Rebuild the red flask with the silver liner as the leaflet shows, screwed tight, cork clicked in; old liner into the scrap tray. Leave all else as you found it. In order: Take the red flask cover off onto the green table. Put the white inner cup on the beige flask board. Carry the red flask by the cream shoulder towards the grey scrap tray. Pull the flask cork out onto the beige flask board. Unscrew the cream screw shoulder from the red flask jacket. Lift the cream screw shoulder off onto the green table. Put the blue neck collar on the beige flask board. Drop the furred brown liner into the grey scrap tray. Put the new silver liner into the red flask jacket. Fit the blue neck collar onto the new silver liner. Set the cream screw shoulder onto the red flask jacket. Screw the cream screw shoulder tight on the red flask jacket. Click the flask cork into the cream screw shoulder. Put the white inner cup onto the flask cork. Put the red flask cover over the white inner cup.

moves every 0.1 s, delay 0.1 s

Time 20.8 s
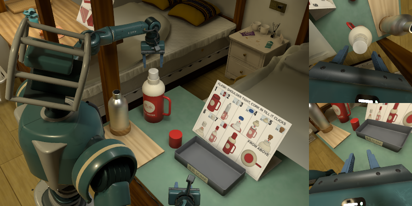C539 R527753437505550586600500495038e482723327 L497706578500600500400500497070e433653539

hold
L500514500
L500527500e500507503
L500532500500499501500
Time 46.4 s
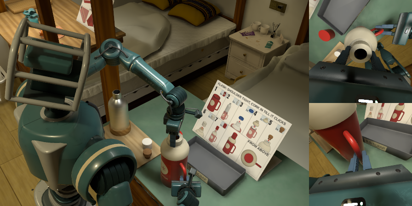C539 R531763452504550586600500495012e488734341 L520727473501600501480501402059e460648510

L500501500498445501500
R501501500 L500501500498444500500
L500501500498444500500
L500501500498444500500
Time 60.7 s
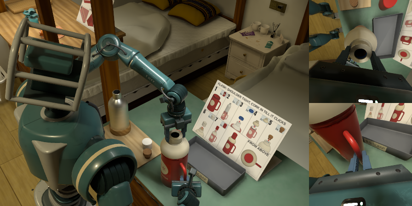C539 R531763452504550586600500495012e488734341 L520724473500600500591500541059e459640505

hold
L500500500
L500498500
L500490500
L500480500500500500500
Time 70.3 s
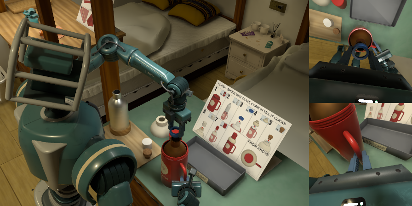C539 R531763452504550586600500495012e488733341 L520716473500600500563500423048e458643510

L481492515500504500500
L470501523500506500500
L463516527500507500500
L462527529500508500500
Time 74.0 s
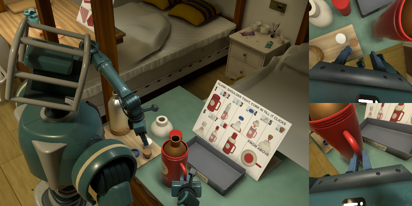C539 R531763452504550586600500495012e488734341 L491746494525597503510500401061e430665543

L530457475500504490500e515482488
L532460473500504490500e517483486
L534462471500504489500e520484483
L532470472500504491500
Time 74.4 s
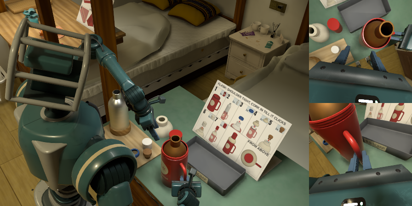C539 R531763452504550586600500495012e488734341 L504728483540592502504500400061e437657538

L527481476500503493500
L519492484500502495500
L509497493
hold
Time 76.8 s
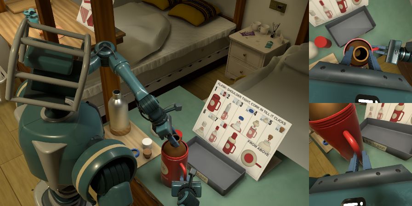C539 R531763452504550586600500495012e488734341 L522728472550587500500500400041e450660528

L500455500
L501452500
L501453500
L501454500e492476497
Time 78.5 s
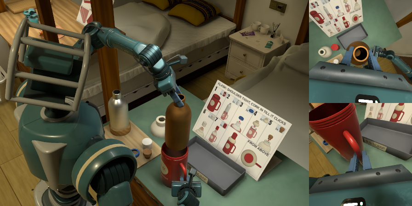C539 R531763452504550586600500495012e488733341 L525676473550587498496500400041e443638525

L545494515500510499500
L544507515500510500500
L540521514500510499500
L535531511500510499500
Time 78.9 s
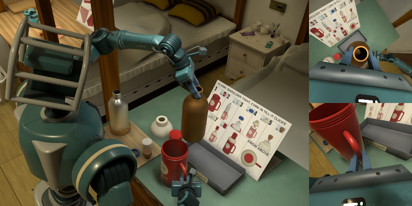C539 R531763452504550586600500495012e488733341 L542674479549587491482500402041e451643519

L529539509500510499500
L524543507500510500500
L519546506500510500500
L516547505500510500500
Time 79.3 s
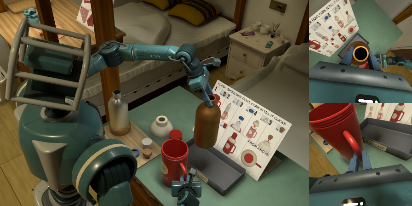C539 R531763452504550586600500495012e488733341 L555689483548586484467500406041e459655516

L513548504500510500500
L510546502500509500500
L507537502500508500500
L505526501500506500500
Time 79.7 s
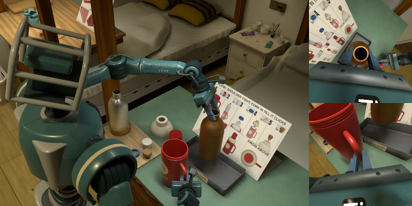C539 R531763452504550586600500495012e488733341 L561709485545586477454500411041e463667513

L503513501
hold
L499499500
hold
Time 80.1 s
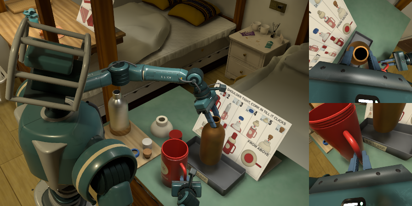C539 R531763452504550586600500495012e488733341 L563717485543586474449500414041e465672510

hold
hold
L499512502
L497525503
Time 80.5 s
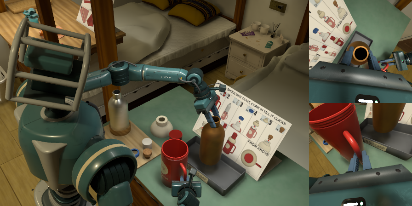C539 R531763452504550586600500495012e488733341 L562717485543586474449500414041e465672511

L497531502
L499528501
L500522500
L499516500
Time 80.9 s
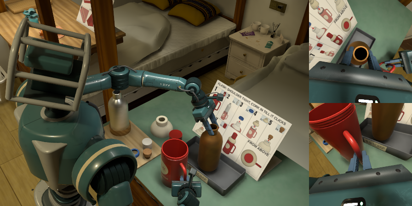C539 R531763452504550587600500495012e488733341 L562730486543586474449500414041e464678511

L500508500
hold
hold
L500504500501500501515
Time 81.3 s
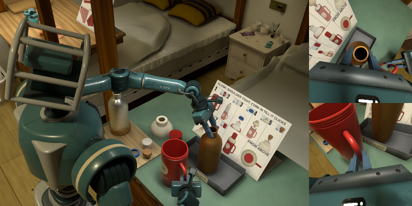C539 R531763452505550587600500495012e488733341 L562732486544586474449500414041e464680511

hold
L500502500
hold
L498498501
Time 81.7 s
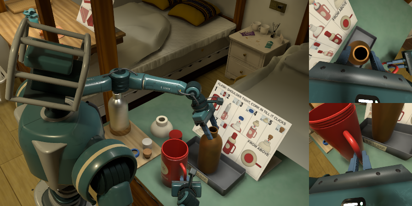C539 R531763452504550586600500495012e488733341 L562733486543587475449500414056e464680510

L493487504
L487475509500500500505
L478467515501500501500
L469468519502500504500
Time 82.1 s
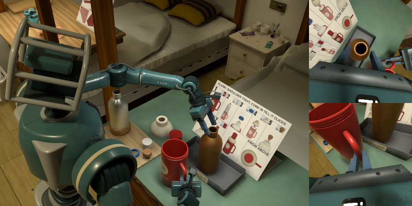C539 R531763452504550586600500495012e488733341 L558726489543587475449501414061e462677515

L461475523503501505500
L455485527503501506500
L451492529503500507500
L451496530503500507500e465488529
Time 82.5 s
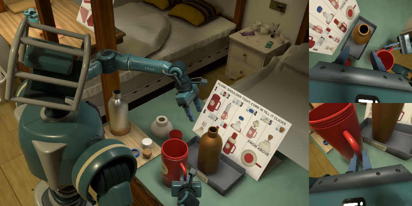C539 R531763452504550586600500495012e488733341 L541717499537591479449501414061e450670529

L451499530503500507500
L450501530503500507500
L450502530504500507500
L450502530504500507500
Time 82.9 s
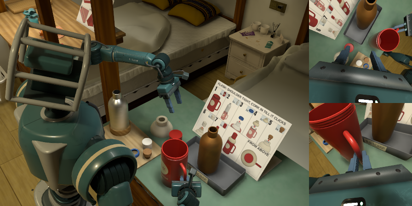C539 R531763452504550586600500495012e488734341 L520716511529594484449500414061e435666541

L451502530504501507500
L451503530503501507500
L451503530503500507500
L450503530504500506500e458497509
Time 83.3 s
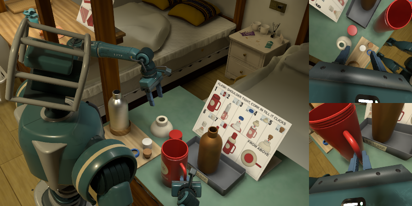C539 R531763452504550586600500495012e488734341 L499717523520597488449500414061e418665548

L450503530504500506500e460496506
L450503530504500507500
L451502530503500507500
L451501530504500507500
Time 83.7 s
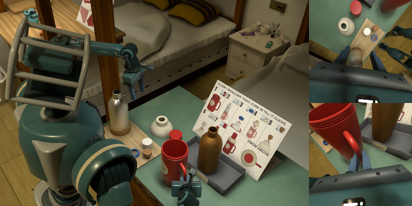C539 R531763452504550586600500495012e488733341 L478718536512599494449501414061e400664551

L451501530504500507500
L453500528504500506500
L461499523503500505500
L472499517502500504500
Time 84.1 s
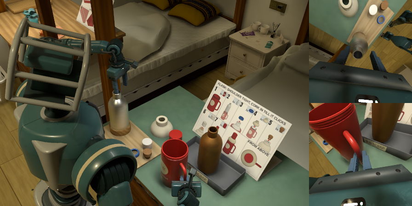C539 R531763452504550586600500495012e488733341 L457718547503600499449501414061e383666550

L485499509501500503500
hold
L500500501
hold
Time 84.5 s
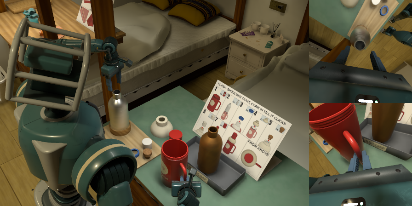C539 R531763452504550586600500495012e488733341 L452717551500600500449500414061e377666549

hold
hold
L503514499
L505528499e504502501
L504533500e503504501
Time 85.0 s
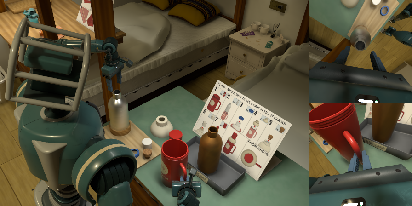C539 R531763452504550587600500495012e488733341 L452719551500600500449500414061e378667549

L502528501500500500460
L500519500500500500460
L500510500500500500460
L500503500500500500460
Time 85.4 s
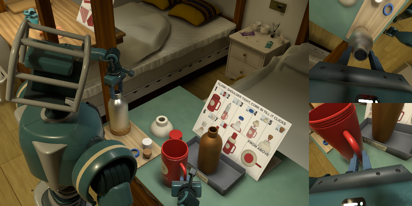C539 R531763452504550586600500495012e488734341 L453731551500600500449500414047e379669549

L500501500500500500490
L500501500500500500490
L500501500500500500490
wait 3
L500488500
L500476500
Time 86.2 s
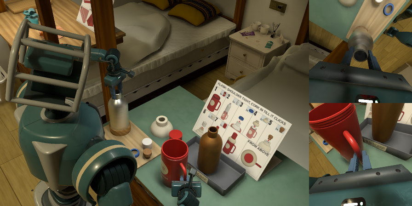C539 R531763452504550587600500495012e488734341 L453732551500600500449500414041e379669550

L501469500
L500473500
L500483500
hold
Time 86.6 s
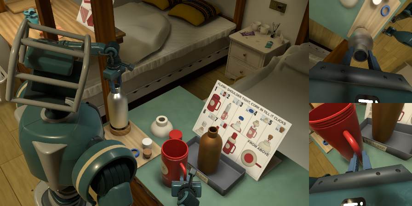C539 R531763452504550587600500495012e488734341 L453721551500600500449500414041e379667549

hold
hold
L504486496
L509472490
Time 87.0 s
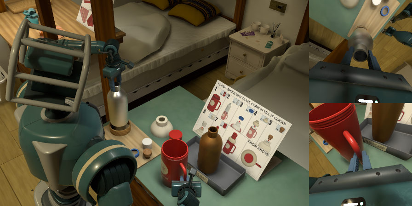C539 R531763452504550586600500495012e488734341 L453720551500600500449500414041e379666549

L517463481
L523463473
L527465468
L529468466e534478499
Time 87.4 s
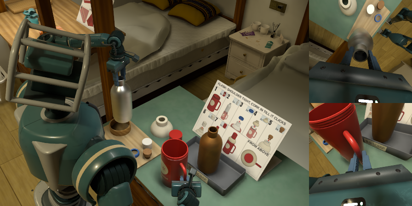C539 R531763452504550586600500495012e488734341 L461705542499600500449500414041e386661550

L530471464
L532473463
L532475463
L532475463
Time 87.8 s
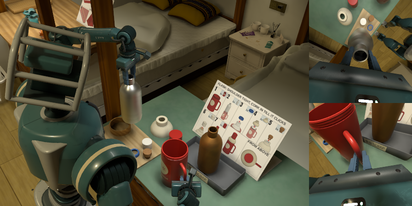C539 R531763452504550587600500495012e488733341 L474693527499600500449500414041e402653549

L532477462499500499500
L533479461e539481482
L533481461e540480478
L534482460
